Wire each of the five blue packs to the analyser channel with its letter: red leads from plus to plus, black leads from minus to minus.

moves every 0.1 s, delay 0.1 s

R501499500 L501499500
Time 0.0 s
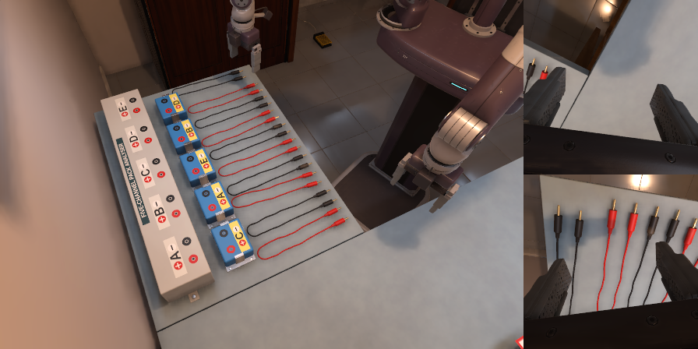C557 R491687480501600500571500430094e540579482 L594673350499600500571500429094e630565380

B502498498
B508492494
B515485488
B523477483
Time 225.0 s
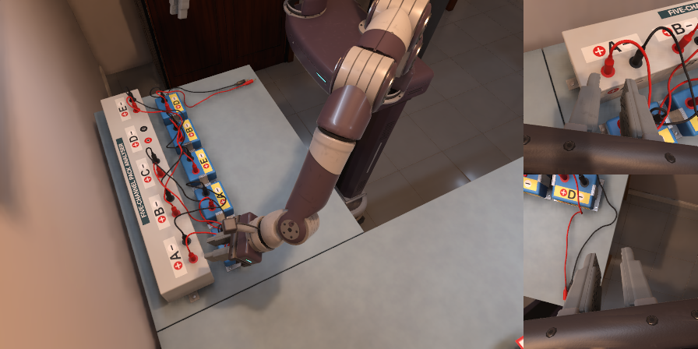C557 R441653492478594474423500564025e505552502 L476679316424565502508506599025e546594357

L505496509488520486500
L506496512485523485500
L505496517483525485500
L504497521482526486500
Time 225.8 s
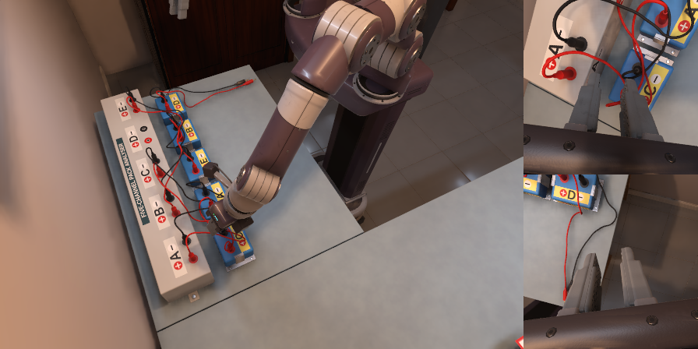C557 R441653492478594474423500564025e505552502 L479678332461592503577531556025e539581367

L504501538480528494500
L503501540480528496500
L503502543480529498500
L503503545481529499500
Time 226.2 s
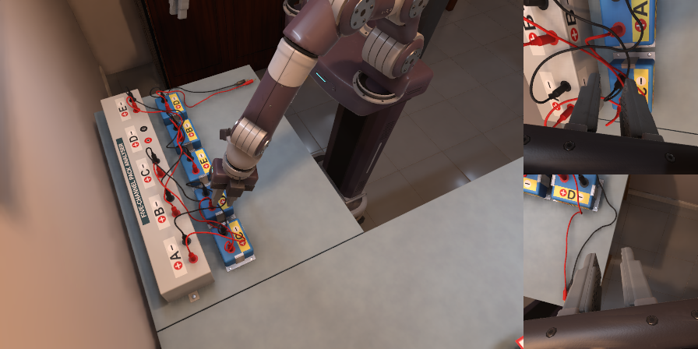C557 R441653492478594474423500564025e505552502 L480679349466594488594534507025e537574381

L503503546482530500500
Re500501500 L503504548482530501500e497492526
Re500502500 L503505550483530502500e493493524
L502505551485531503500e496499525
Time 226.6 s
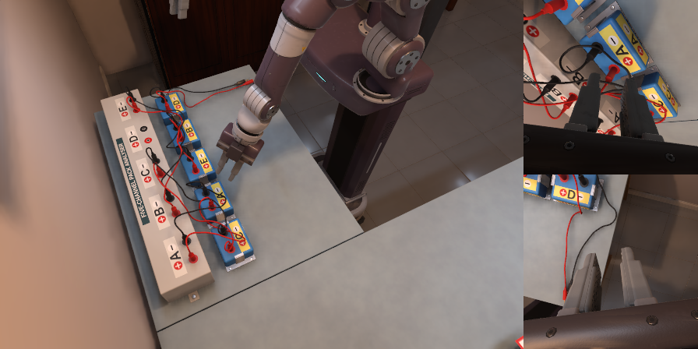C557 R441653492478594474423500564025e505552502 L481681370459588478585529455025e537570394

L502505552486532505500e498503525
L503505553486532505500
L503506554487532505500
L503507553489532505500
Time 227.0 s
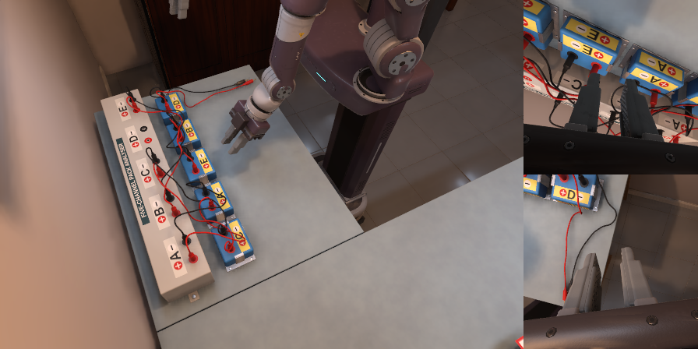C557 R441653492478594474423500564025e505552502 L482683393444581482551517416025e535570405

L503507553490533505500
L504508552490534505500
L505508552491534505500
L505508551492534504500
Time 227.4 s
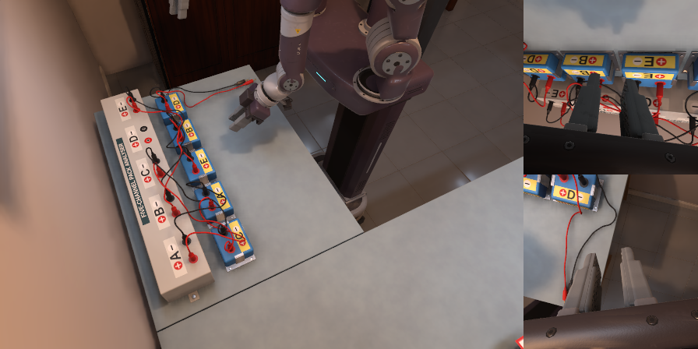C557 R440653492478594474423500564025e505553502 L483687417433575500502502400025e533575415

L505508550492534504500
L505509549493535503500
L505509548493535502500
L504508545493535502500
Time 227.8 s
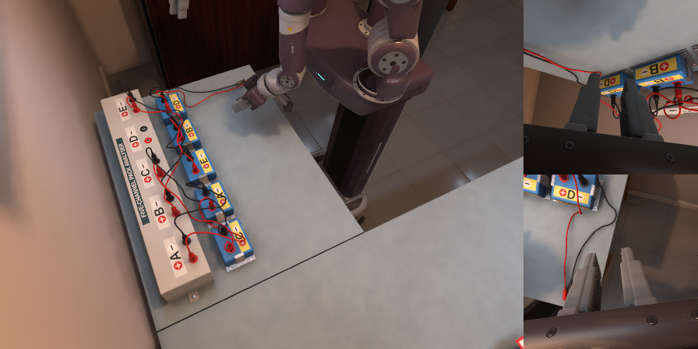C557 R441653492478594474423500564025e505553502 L485691439436573525452488413025e531580422

L504508543493535502500
L505509541493535501500
L505509538493534500500
L505509535492534499500
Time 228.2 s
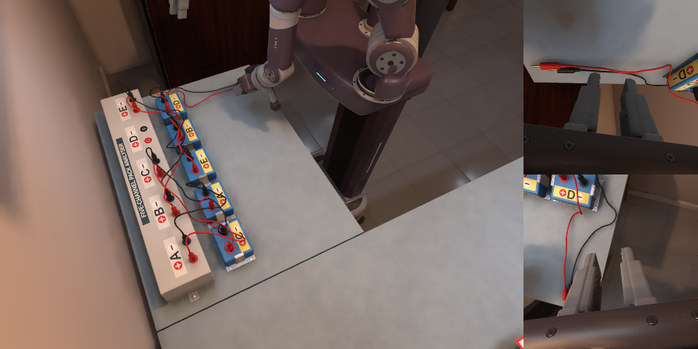C557 R441653492478594474423500564025e505553502 L487695459454576546416478451025e528583427

L504508533492535499500
L504508530491535498500
L503508526490534498500
L502508523490533499500
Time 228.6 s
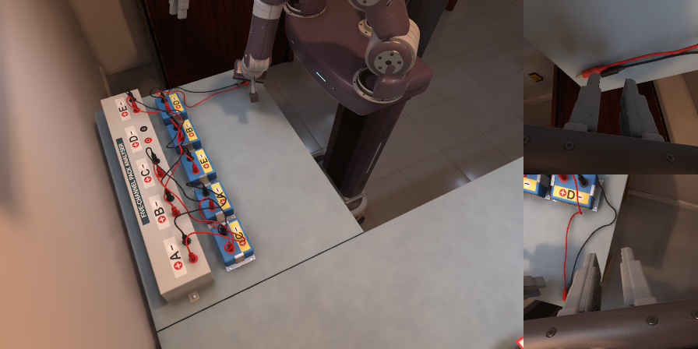C557 R440653492478594474423500564025e505553502 L489698474483583552403478504025e521585434

L503508519490532498500
L503507516489532498500
L502506511489529499500
L502505507489525500500
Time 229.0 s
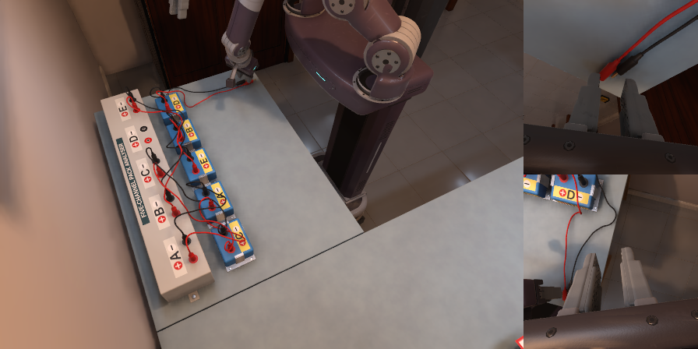C557 R440653492478594474423500564025e505552502 L491702483509591540416485553025e515588444

L502503504490522500500
L502503502491519500500
L501503500492517500500
L501502499493515500500
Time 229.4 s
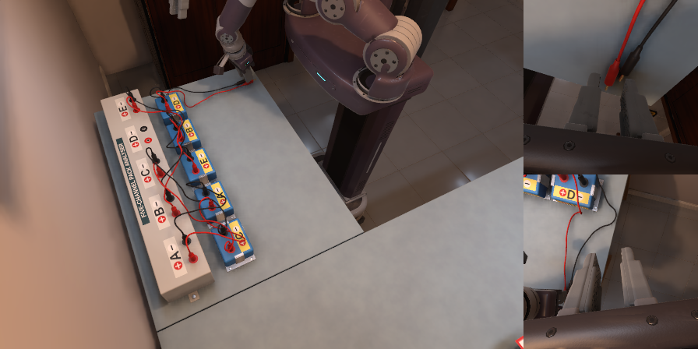C557 R441653492478594474423500564025e505552502 L491704485520596521438496578025e514592451

Re496497501 L501501499496509500500e502505505
L501500500498503500500
hold
hold
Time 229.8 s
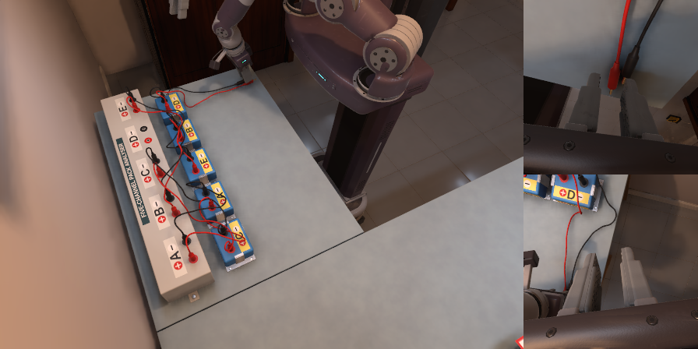C557 R440653492478594474423500564025e504552502 L491705485522597513447501585025e515595454

hold
L502499499
L507499504500500501494
L516499512499499503500
L520503516498498504500
L518510514497498505500
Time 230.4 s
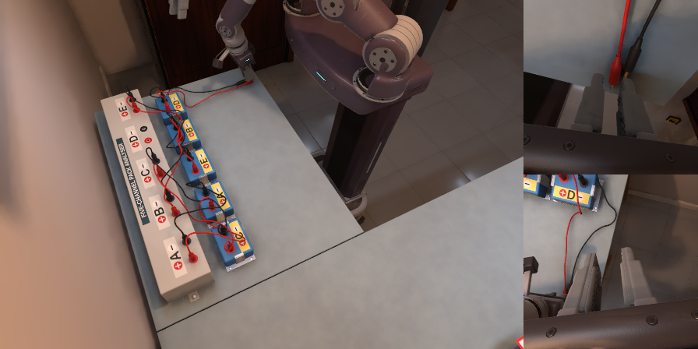C557 R440653492478594474423500564025e504552502 L494705488520597513446500584019e517594456

L513514510497498505500
L508514505498498504500
L504512502499499503500
L502509500499499502500
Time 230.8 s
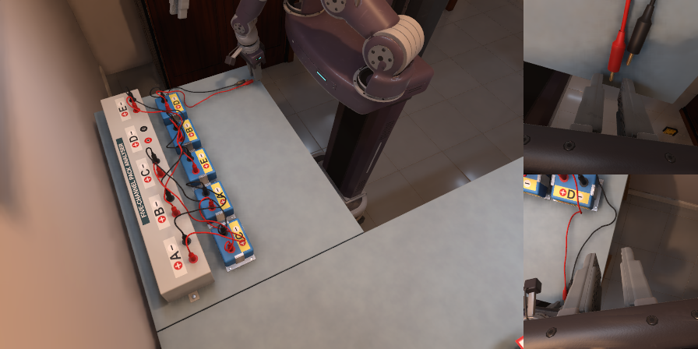C557 R441653492478594474423500564025e504552502 L500711492514599509443500582019e521596462

L501505500
L501502500
hold
hold
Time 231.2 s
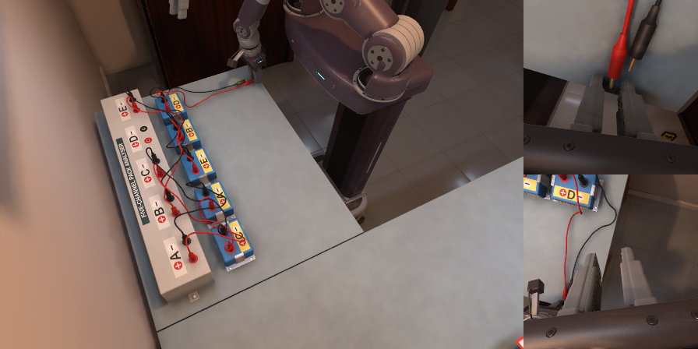C557 R441653492478594474423500564025e504552502 L500714493512599508443500582019e521598463

L501499499500500500481
hold
hold
L501499500
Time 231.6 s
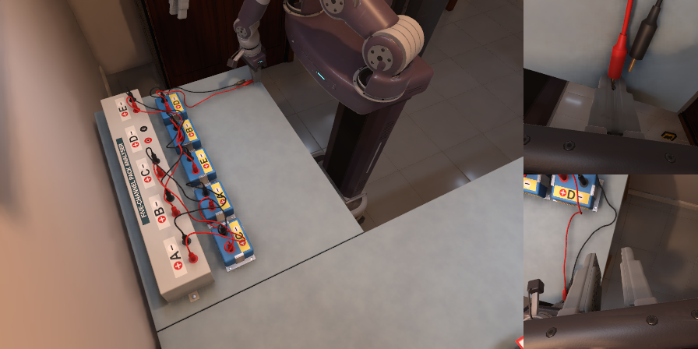C557 R441653492478594474423500564025e504552502 L500714493512599508443500582003e521598463

L502498497
L503496493
L504496488
L505497483
L505498481
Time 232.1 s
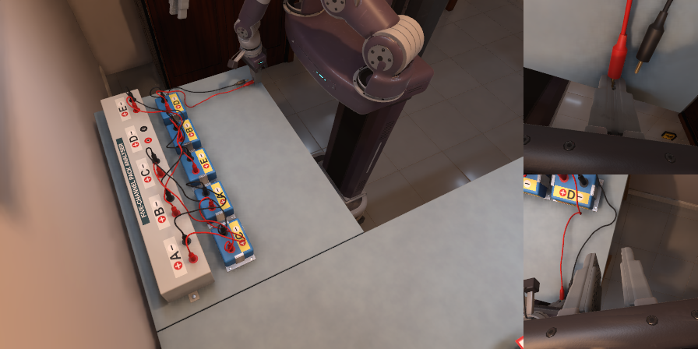C557 R441653492478594474423500564025e504552502 L501713490512599508443500582003e521596462

L505499481
L505500484
L504500488
L503501492500500500515
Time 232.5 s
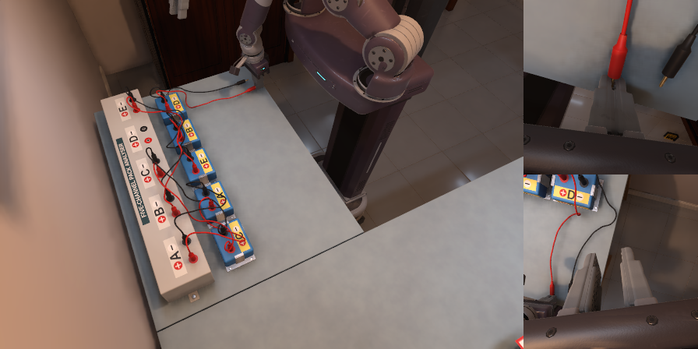C557 R440653492478594474423500564025e504552502 L502712482512599508443500582003e520593458

hold
L501500499
hold
L500496499500500499500
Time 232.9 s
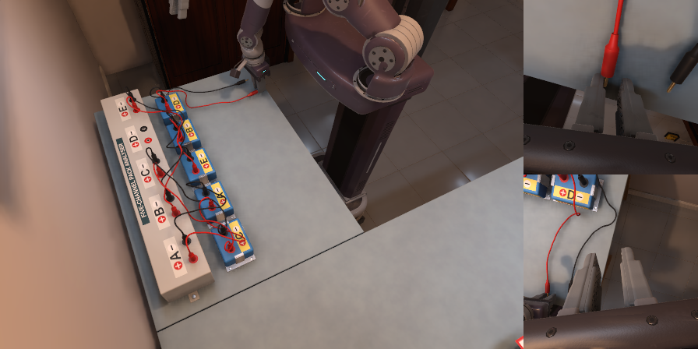C557 R440653492478594474423500564025e504552502 L503713480512599508443500582018e520593457

L499489498502500498500
L495485495503500496500
L490484490503500495500
L487487488503500495507
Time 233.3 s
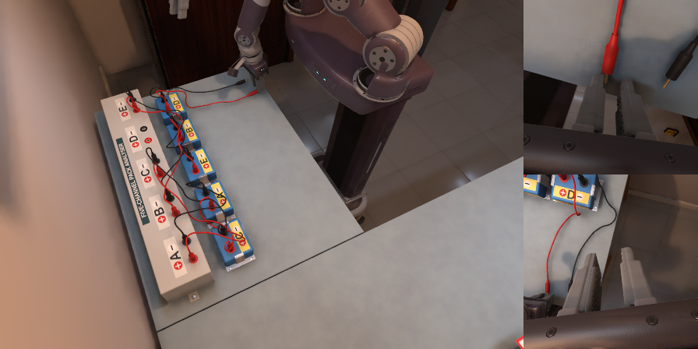C557 R441653492478594474423500564025e504552502 L502709479515598510443500582018e519591455

L486490488503500496500
L490494490502500497500
L496497495
hold
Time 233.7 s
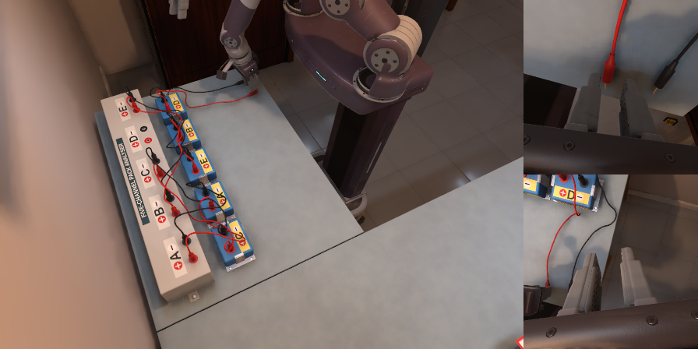C557 R440653492478594474423500564025e504552502 L496705474521597515443500582025e515590448

hold
hold
hold
hold
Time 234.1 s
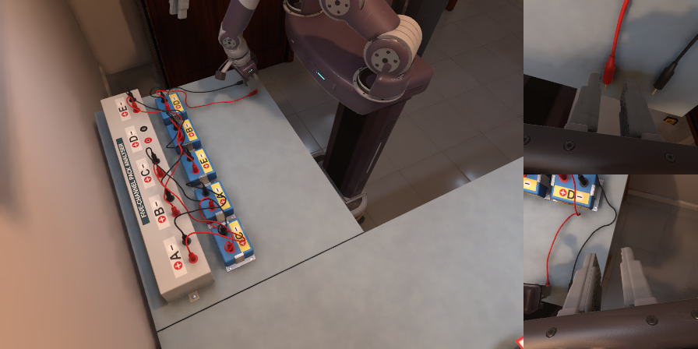C557 R441653492478594474423500564025e504552502 L495705474522597515443500582025e515590448

L503503500504500495497
L505505500507500489500
L505506500509500488500
L504506500509499488500
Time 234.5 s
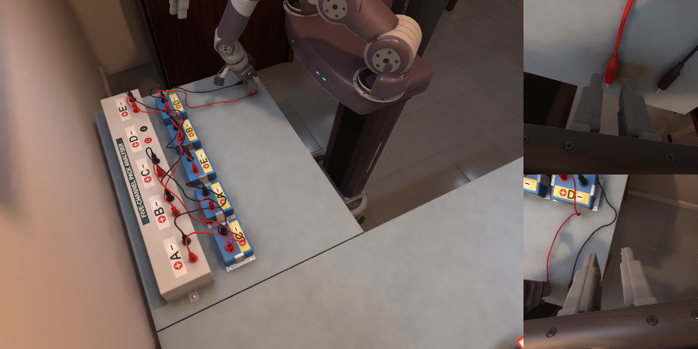C557 R441653492478594474423500564025e504552502 L496706474531593521443501582022e512594446

L503507500509499488500
L502508500509500489500
L502508500505500493500
L501507499
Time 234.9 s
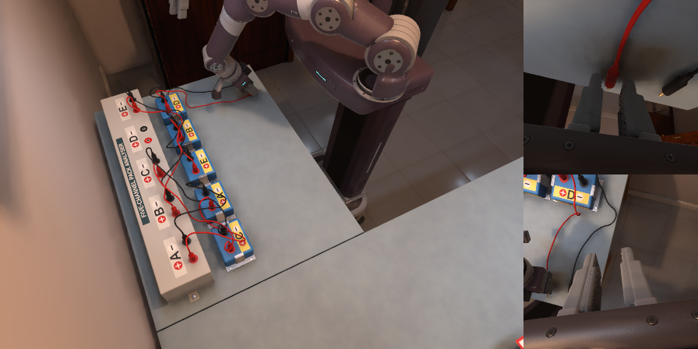C557 R440653492478594474423500564025e504552502 L497710474546582532443500582022e507604441

L501505500
L502502500500500500478
hold
L501500499
